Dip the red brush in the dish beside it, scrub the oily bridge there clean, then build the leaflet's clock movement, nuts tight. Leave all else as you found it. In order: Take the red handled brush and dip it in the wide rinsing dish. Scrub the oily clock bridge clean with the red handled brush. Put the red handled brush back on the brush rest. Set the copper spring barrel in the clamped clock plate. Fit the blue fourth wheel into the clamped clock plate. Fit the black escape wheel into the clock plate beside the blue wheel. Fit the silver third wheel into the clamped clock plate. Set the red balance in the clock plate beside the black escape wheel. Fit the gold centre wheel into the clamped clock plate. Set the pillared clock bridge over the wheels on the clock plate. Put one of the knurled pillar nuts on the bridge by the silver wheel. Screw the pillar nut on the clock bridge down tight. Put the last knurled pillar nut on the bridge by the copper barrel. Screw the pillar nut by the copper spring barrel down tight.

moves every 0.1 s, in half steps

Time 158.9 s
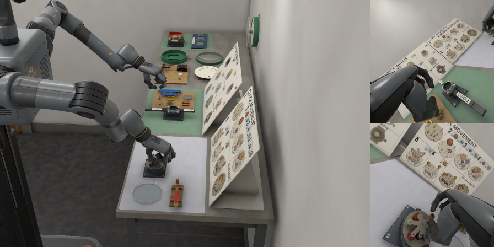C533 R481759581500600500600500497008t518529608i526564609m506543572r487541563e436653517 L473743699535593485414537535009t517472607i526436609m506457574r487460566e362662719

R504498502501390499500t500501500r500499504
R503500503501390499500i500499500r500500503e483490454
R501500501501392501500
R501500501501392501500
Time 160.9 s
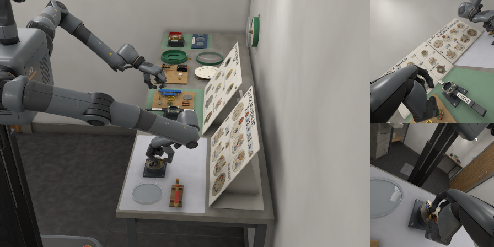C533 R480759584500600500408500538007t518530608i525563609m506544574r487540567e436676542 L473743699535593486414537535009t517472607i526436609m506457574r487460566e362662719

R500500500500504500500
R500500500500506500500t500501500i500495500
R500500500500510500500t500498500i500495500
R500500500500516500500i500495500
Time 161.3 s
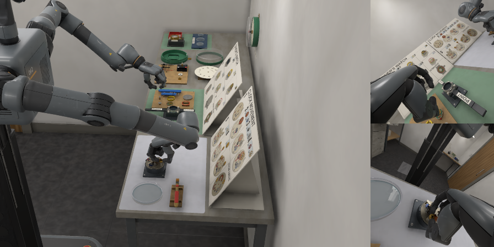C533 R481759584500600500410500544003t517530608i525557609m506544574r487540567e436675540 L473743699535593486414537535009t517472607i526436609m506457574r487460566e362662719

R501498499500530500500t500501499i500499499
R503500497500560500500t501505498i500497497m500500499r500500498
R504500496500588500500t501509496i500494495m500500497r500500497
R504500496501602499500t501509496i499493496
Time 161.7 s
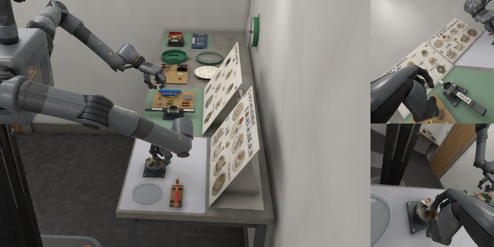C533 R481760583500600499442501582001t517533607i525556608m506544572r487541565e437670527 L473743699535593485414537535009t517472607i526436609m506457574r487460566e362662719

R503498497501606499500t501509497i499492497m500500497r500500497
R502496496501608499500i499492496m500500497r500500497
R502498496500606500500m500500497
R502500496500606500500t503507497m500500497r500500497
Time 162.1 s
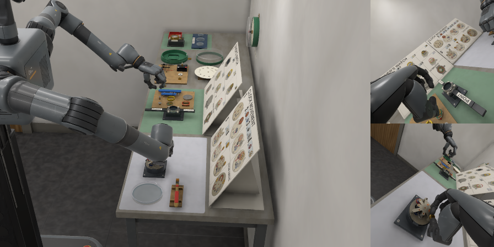C533 R482759583500600499519501598000t516534607i525555608m506544569r487541561e433661508 L473743699535593485414538535009t517472607i526436609m506457574r487460566e362662719

R502500496501606499500m500500497
R499500496501606499500
R497498497500606500500m500500497r500501497
R499498499500606500500e516460553
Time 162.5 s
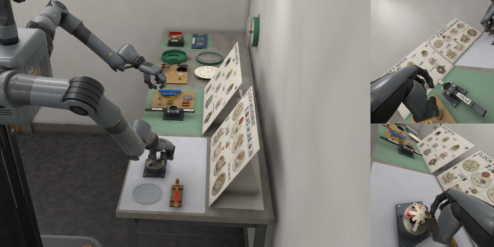C533 R481759582500600501583500555000t516533607i525555609m506544565r487541558e434647512 L473743699535593486414537535009t517472607i526436609m506457574r487460566e362662719

R500498497499606499500e510508526
R497500494497606500500m500501498r500501499e510532520
R495500494497606500500t503509497i499491495
R495500497497606500500e515532556
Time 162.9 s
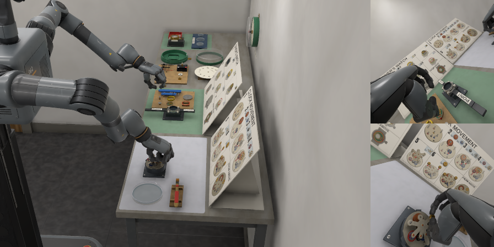C533 R481759582500600501598500478000t517534607i525555609m506545563r486542557e436652518 L473743699535593486414537535009t517472607i526436609m506457574r487460566e361662719

R495500497499604501500e512532564
R494502500499604501500
R494502500499606501500e505544560
R493502501499606501500
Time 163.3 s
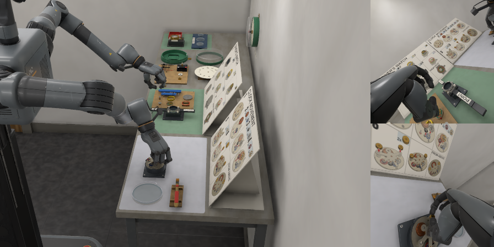C533 R480759582500600501553501415000t516534607i525555609m506545563r486542557e438660531 L473743699535593486414537535009t517472607i526436609m506457574r487460566e361662719

R493502501499596501500
R493502501499560501500
R493502501
hold
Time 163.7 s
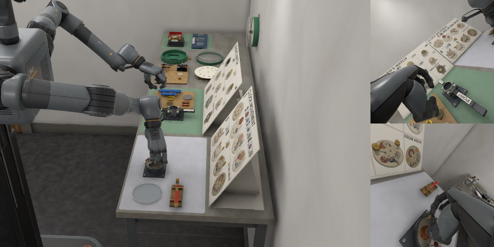C533 R480759582500600500518500402000t517534607i525555609m506545563r486542557e438666538 L474743699534593486414537535009t517472607i526436609m506457574r487460566e362662719

hold
R494502500500494500500t501504499i500495497
R494502500500490500500t499500500i500499500
R494502500500480500500t500499500i500501500
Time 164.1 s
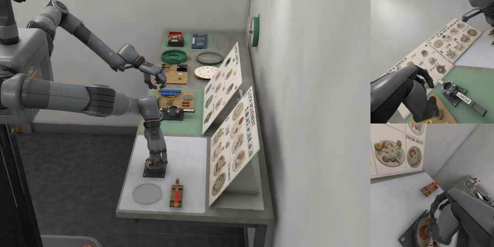C533 R480759582500600500522500403001t517533607i525557610m506545563r486542557e438666538 L473743699534593485414537535009t517472607i526436609m506457574r487460566e362662719

R497502500501464499500t500498500i500501500e503480489
R501500499501434499500t500498500i500501499
R504500499501406499500t500497500i500502500
R504500499500394500500t500496500i500506499m500499504r500499504e497452446
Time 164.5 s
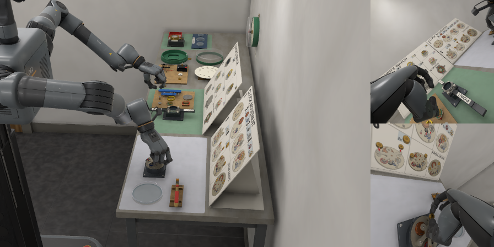C533 R480759581500600500569500428005t517531607i525559610m506545563r486542557e438660531 L473743699535593485414538535009t517472607i526436609m506457574r487460566e362662719

R501500499500394500500t500498500m500500506r500499505
R504498499501394499500m500500506r500499505e489460440
R504500499501392499500i500501500m500500506r500499505
R503500500501392501500i500499500m500500505r500499505
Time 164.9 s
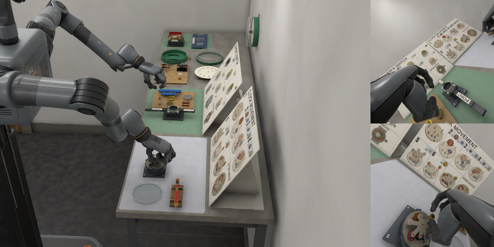C533 R481759581500600499600500498008t517529607i526564609m506544571r487541564e436652519 L473743699535593485414537535009t517472607i526436609m506457574r487460566e362662719

R501500501501392501500m500499505
R504498502501392499500r500500502
R503500500501392499500
R503500500503392500500
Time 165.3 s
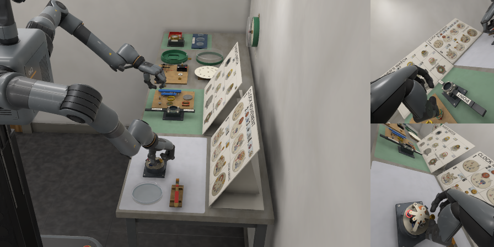C533 R481759582501600499571500570007t517529607i525563609m506543575r487540566e433651508 L473743699535593486414538535009t517472607i526436609m506457574r487460566e362662719

R501500501501392501500
R501500501500394500500
R500500503501394501500e514538531 Le501500501
R500498503501392501500
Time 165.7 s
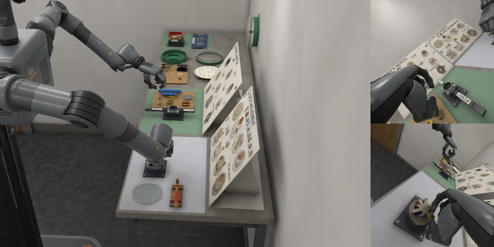C533 R481759583500600500500500600007t517529607i525563609m506543575r487540566e434657510 L473743699535593486414538535009t517472607i526436609m506457574r487460566e362662719

R497500500500392500500
R499498501500394500500
R497500503500394500500
R497498503500392500500
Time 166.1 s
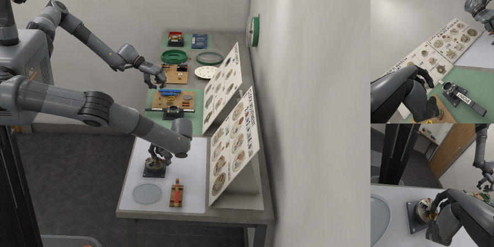C533 R481759584501600501428500570007t517529607i525563609m506543575r487540566e437667527 L473743699535593486414537535009t517472607i526436609m506457574r487460566e361662719

R497498503499400501500e487574606
R497498500499438501500
R497500497499478501500
hold
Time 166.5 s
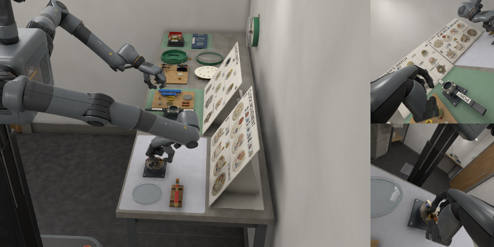C533 R481759584500600500407500538007t517529607i525563609m506543575r487540566e436676541 L473743699535593485414537535009t517472607i526436609m506457574r487460566e362662719

hold
hold
hold
R499498501500502500500t501504501i500495500
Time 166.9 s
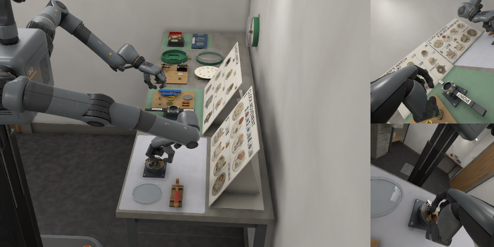C533 R481759584500600500408500538007t517529607i525563609m506543575r487540566e436677541 L473743699535593486414537535009t517472607i526436609m506457574r487460566e362662719

R500498500500504500500
R501500499500506500500i499495500
R499500499500510500500t500498500i499495500
R499500499500516500500i500495500
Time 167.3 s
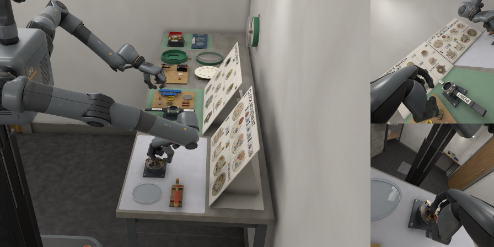C533 R481759584500600500410500544003t517530608i525557609m506543575r487540566e436676540 L473743699535593486414537535009t517472607i526436609m506457574r487460566e362662719

R500500500500528500500t500501499i500499499
R503502497500560500500t501506498i500497497m500500498r500500498
R504500496500590500500t501508497i500495496m500500497r500500497
R504500496500604500500t501506498i500496498m500500497
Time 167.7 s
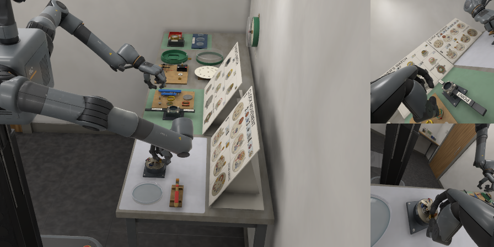C533 R481759584500600499443501582000t517533607i525556608m506543573r487540564e437670526 L473743699535593485414537535009t517472607i526436609m506457574r487460566e362662719

R502498496501606499500i500495497m500500497r500500497
R502498496501606499500t502505498i500494497m500500497r500500497
R502498496500606500500t502506497i499493496m500500497
R500498494500606500500m500500497r500500497
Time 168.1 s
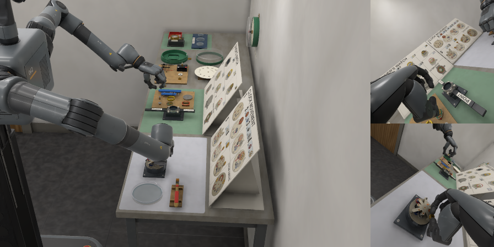C533 R482759583500600499519501598000t516534607i525556609m506543569r487540561e433662508 L473743699535593485414538535009t517472607i526436609m506457574r487460566e362662719

R499500496501606499500t502508497i499490495m500500497
R497500497501606499500m500500497r500501497
R497498500501606499500m500500497e518424562
R499498499501606499500e515458556
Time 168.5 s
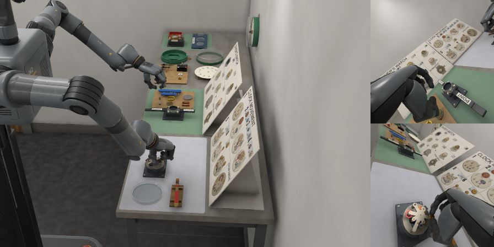C533 R482759582500600501583499555000t515533607i525555609m506544565r487541558e434647512 L473743698535593486414537535009t517472607i526436609m506457574r487460566e362662719

R497500497500606500500t504509497m500501498r500501499e511502533
R496500496497606500500e510534520
R493500495496606501500
R493502498497606503500
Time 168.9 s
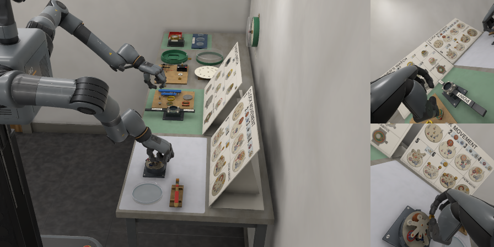C533 R481759581500600501598500479000t516534607i525555610m506544564r487542557e436651519 L473743699535593486414537535009t517472607i526436609m506457574r487460566e362662719

R494502500499606501500e515538559
R493500501497606500500
R493502501497606500500e506548564
R493502504500606500500
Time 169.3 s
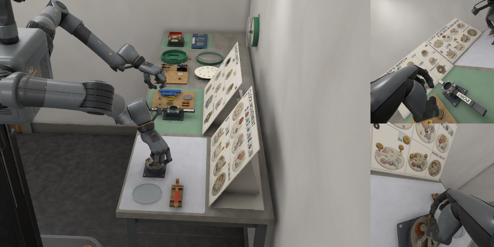C533 R480759581500600500554500416000t516534607i525555610m506545564r487542557e438660531 L473743699535593486414537535009t517472607i526436609m506457574r487460566e362662719

R493502504500600500500
R494502503499562501500e497526535
R496500504499522501500
hold
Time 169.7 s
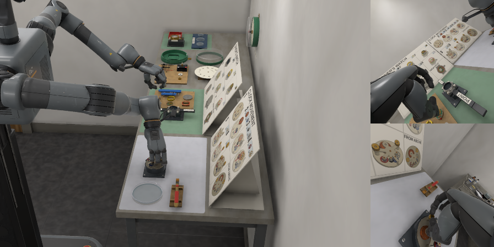C533 R480759582500600500518500402000t516534607i525555610m506545564r487542557e438666538 L473743699535593486414537535009t517472607i526436609m506457574r487460566e362662719

hold
R496502501500494500500t502504498i500495497
R496502501500490500500t499500500i500499500
R497500503500480500500t500499500i500501500
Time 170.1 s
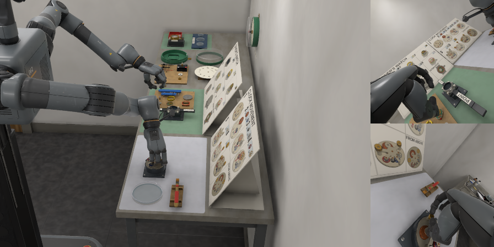C533 R480759581500600500523500403001t516533607i525557610m506545564r487542557e438666538 L473743699535593486414537535009t517472607i526436609m506457574r487460566e362662719

R499502501500466500500t500498500i500501500
R500502500500436500500t500498500i500502499
R501500499500408500500t500497500i500502499e502458458
R503500497500396500500t500496500i500506499m500499504r500499503
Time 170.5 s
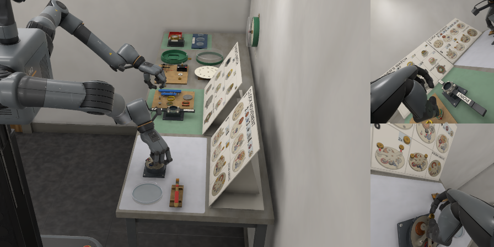C533 R480759581500600500570499428005t516531607i525560609m506544564r487542557e438660531 L473743699535593485414537535009t517472607i526436609m506457574r487460566e362662719

R503500497500394500500t501498500m500500506r500498506e493456442
R504500499501394501500t501500500i500503500m500500506r500498506
R503500500503396500500m500500506r500499506e486464443
R503500500503396500500i500499500m500500505r500500504e481484434
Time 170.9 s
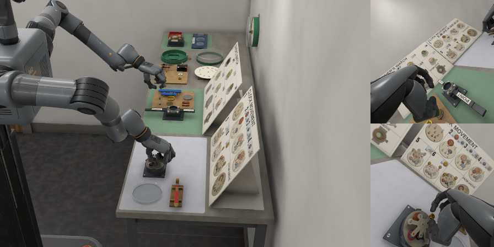C533 R481759582500600500600500499007t517530607i525564609m506544572r487540565e436651519 L473743699535593485414538535009t517472607i526436609m506457574r487460566e362662719

R504500502500394500500m500500504
R504500499501394499500
R506500500503394500500r500500501
R506502500501394501500
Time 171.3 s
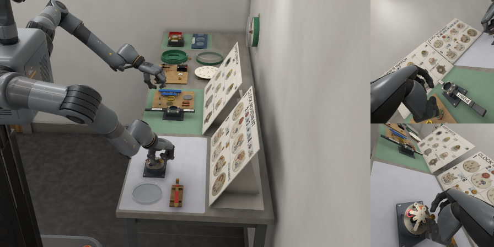C533 R481759582500600499571500571007t517530607i525563609m506544575r487540566e433651508 L473743699535593486414538535009t517472607i526436609m506457574r487460566e362662719

R504500502501394501500
R503498503501394501500e507534510
R503500503501394501500
R503500500501396501500
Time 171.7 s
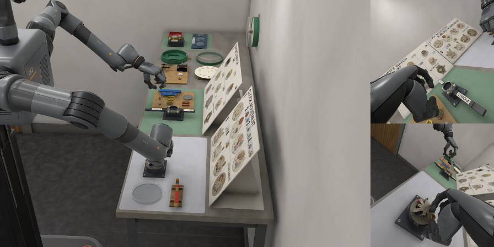C533 R481759583500600499498501600007t517530607i525563609m506544575r487540567e434657510 L473743699535593486414537535009t517472607i526436609m506457574r487460566e362662719

R503498503503396500500e523540573
R500500506501394501500
R498498507500394500500
R498498507500394500500
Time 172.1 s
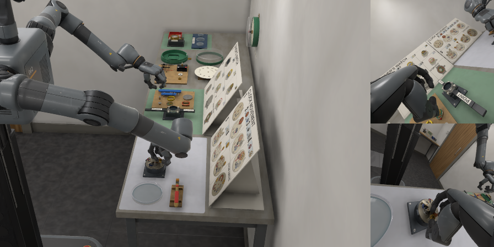C533 R481759583501600500427501569007t517530607i525563609m506544575r487540567e437666528 L473743699535593486414537535009t517472607i526436609m506457574r487460566e362662719

R498498504500402500500e490576600
R498498504500440500500
R500500500499480501500
R500498500
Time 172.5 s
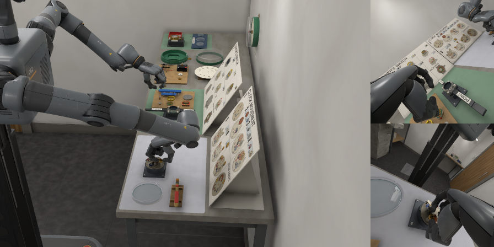C533 R481759584500600500407500537007t517530607i525563609m506544575r487540567e436676541 L473743699535593486414537535009t517472607i526436609m506457574r487460566e362662719

hold
hold
hold
hold
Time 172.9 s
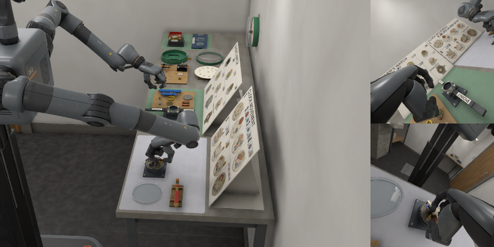C533 R480759584500600500407500538007t517530607i525563609m506544575r487540567e436677541 L473743699535593486414537535009t517472607i526436609m506457574r487460566e362662719

R500500500500502500500t500504500i499495500
R500500500500504500500
R500500500500506500500t500501500i499495500
R500500500500510500500t500498500i499495500
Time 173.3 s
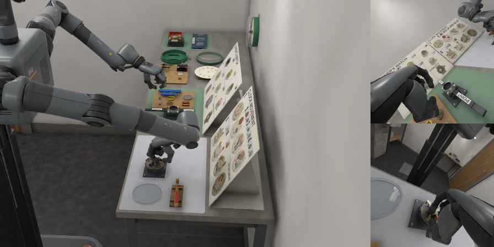C533 R481759584500600500409500541003t517531608i525558609m506544575r487540567e436676541 L473743699535593486414537535009t517472607i526436609m506457574r487460566e362662719

R500500500500518500500i499495500
R501500499500530500500t501501500i500499499
R503500497501560499500t501505498i500497497m500500498r500500498
R504500496501588499500t501508497i499495496m500500497r500500497
